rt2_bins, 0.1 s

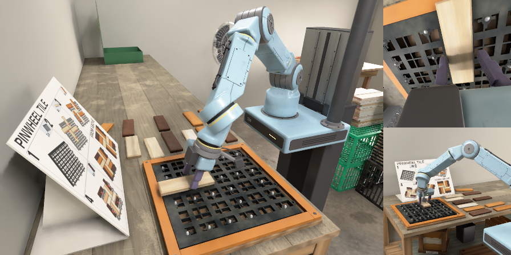R 616 390 911, 33 0 -94, 0 -100 0, 52. Base. Camera 777 847 1304, -29 -85 -44, -95 32 0

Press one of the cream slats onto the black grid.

0 129 125 129 129 128 128 69 128 128 128
